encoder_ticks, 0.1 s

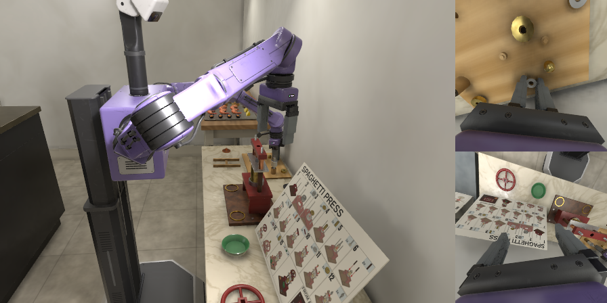R joints 148 59 61 99 -7 -137 65, 439 -312 412, 0 0 -100, -41 91 0, 94. L joints 100 22 29 51 -21 -62 -8, 651 313 24, 7 -4 -100, 52 85 0, 20. Torso joints 714. Base. Camera 229 -991 673, 12 90 -41, 99 -12 1
3730,2722,2738,3178,1964,487,2791,94,3189,2301,2380,2630,1813,1339,1955,20,714,0,0,2048

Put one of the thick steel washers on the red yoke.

3731,2723,2738,3178,1964,487,2791,94,3203,2303,2378,2640,1814,1333,1959,0,714,0,0,2048
